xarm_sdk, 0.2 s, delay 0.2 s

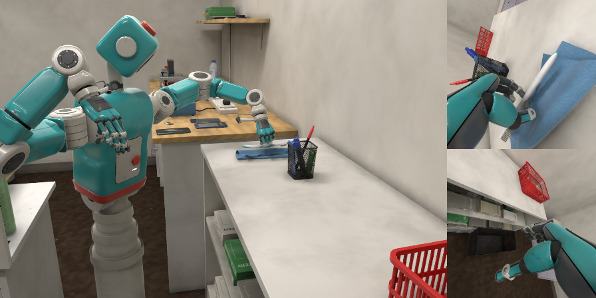R 289 -211 194, 0 0 -100, 100 0 0, 63, tips 10 -8 81, 14 69 82, 3 70 83, -8 70 80, -19 69 68. L 313 372 29, 10 10 -99, -69 73 0, 2, tips 12 -19 72, 13 -34 72, 4 -29 43, -7 -28 38, -14 -27 35. Camera 847 -656 409, -53 79 -32, 83 56 0
right.set_servo_cartesian([289.0, -210.6, 194.3, -179.8, -0.1, 90.0])
right.set_gripper_position(850)
right.move_thumb(9.8, -7.6, 81.3)
right.move_index(13.9, 69.4, 82.1)
right.move_middle(2.6, 69.8, 82.7)
right.move_ring(-8.3, 70.1, 80.3)
right.move_little(-18.6, 68.6, 67.6)
left.set_servo_cartesian([313.0, 371.9, 29.1, 179.9, 8.2, -136.8])
left.set_gripper_position(33)
left.move_thumb(11.6, -19.5, 72.1)
left.move_index(12.5, -34.3, 72.3)
left.move_middle(4.3, -29.4, 43.0)
left.move_ring(-6.6, -27.9, 38.4)
left.move_little(-14.4, -27.5, 34.9)

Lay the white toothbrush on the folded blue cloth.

right.set_servo_cartesian([288.9, -210.7, 194.4, -179.8, -0.1, 89.9])
left.set_servo_cartesian([315.7, 381.0, 8.9, 179.9, 8.6, -136.8])
left.set_gripper_position(3)
left.move_thumb(11.6, -20.5, 72.1)
left.move_index(12.5, -33.3, 72.3)
left.move_middle(4.3, -29.4, 43.2)
left.move_ring(-6.7, -28.4, 38.0)
left.move_little(-14.2, -27.5, 35.0)
